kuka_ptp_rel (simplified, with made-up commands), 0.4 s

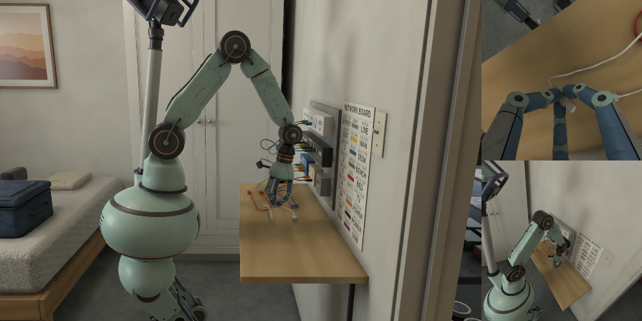R joints 11 24 120 0 40 -26, 346 -75 901, -19 1 -98, 94 27 -18, 9, tips 0 -9 143, 12 3 146, -14 5 146. Torso joints 285. Base. Camera -144 -1226 1344, 29 93 -23, 96 -30 1

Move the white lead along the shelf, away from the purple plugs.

PTP_REL {A1 2.13, A2 0.66, A3 -0.63, A4 4.48, A5 1.70, A6 3.07}
GRIP(0.0)
